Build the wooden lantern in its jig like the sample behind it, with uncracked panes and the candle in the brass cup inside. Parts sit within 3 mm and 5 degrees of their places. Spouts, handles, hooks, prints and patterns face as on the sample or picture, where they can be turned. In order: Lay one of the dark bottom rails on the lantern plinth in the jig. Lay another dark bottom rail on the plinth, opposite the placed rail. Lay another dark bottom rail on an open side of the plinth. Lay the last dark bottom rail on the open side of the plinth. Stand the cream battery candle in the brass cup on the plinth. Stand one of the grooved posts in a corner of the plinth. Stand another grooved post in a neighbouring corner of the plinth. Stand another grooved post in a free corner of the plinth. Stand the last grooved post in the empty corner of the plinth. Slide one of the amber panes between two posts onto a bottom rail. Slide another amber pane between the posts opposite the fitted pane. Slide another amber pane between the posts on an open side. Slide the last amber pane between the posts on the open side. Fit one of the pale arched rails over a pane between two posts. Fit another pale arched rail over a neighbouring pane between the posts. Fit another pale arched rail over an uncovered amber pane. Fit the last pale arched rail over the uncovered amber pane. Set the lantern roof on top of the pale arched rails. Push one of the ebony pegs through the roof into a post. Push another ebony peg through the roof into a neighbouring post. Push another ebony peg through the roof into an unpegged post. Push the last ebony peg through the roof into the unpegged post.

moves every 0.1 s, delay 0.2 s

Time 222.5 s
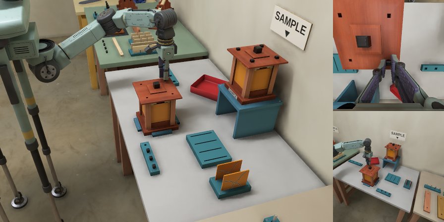C536 R501664540501600501470500595012e436627598

R500502500
hold
hold
R500501500500500500510
R500501500500500500507
hold
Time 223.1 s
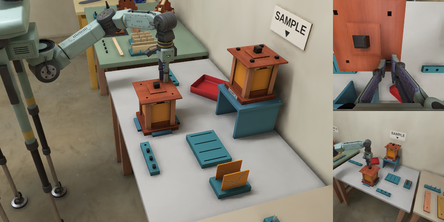C536 R501666540501600501469500595012e435627598

hold
R500499501
R500496501
R500493501499500501500
R500493500
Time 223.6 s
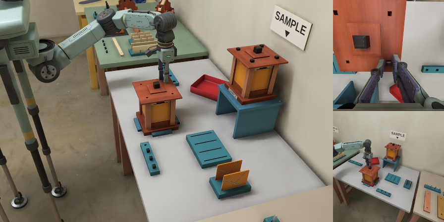C536 R501665540501600501469500595019e435627598

R500495500
hold
hold
R500500500500500500481
hold
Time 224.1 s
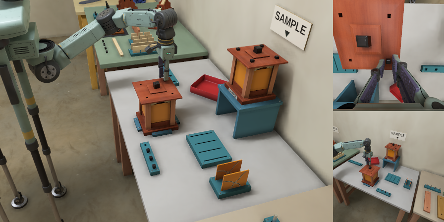C536 R501663540500600500469500595019e435626597

hold
hold
hold
hold
R500501500
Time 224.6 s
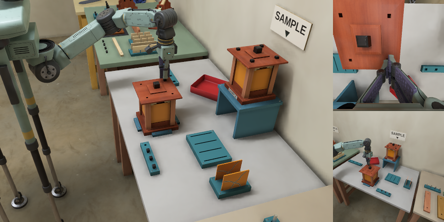C536 R501663540500600500469500595000e435626597

R500506500
R500510500
R500512500
R500516500
hold
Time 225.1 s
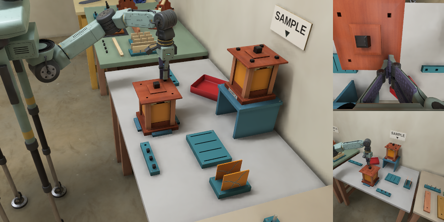C536 R501664540501600500469501595000e435627598

hold
R501513501
R501510501
R501507500
R501505500
hold
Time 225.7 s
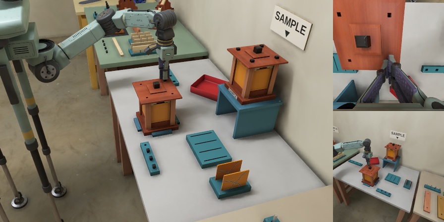C536 R501664540501600499469501595000e435627598

hold
R500501501
R501497500500500500521
R502490496
R504484490e504490485
R509484478e509490474
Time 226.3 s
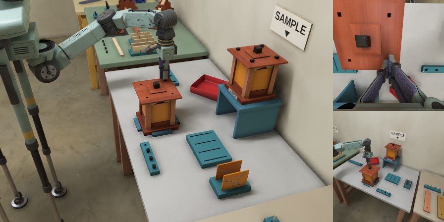C536 R501663540500600500469500595001e436627597

R513489466e515495464
R515495455500501500500e517499456
R513498449e516500452
R507500447e513501454
R502504449e510503459
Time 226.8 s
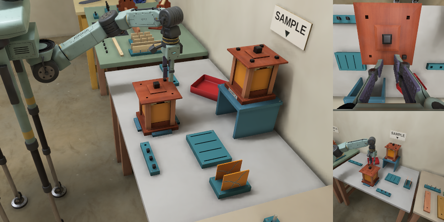C536 R507657523499600500470500595027e443624576

R496511449e508506465
R491519451e506507473
R484530451
R478538453
R472541456
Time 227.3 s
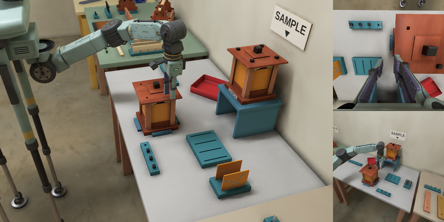C536 R506663495500600500470500595027e448628559

R468541458500501500500e505513490
R467542463e505513490
R469543471e505515493
R478540482e505516498
R488533490e504514500
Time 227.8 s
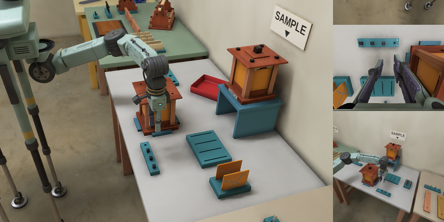C536 R490685473500600501471499596027e451636553

R495523496
R498514499
R500506500
hold
hold
